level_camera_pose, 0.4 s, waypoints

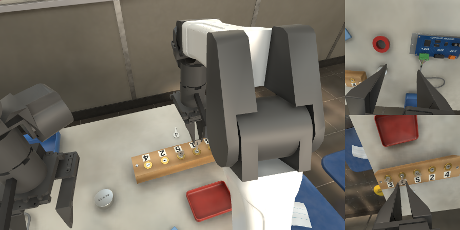R 53 408 351, 0 100 -1, -95 0 -30, 17. L -226 385 137, 1 100 1, -98 1 -18, 75. Camera 492, -1 68 73, 100 2 0
R513602338500600499405500470017 L444596284501600501402501482075

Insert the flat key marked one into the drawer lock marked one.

R513603338500600499405500470012
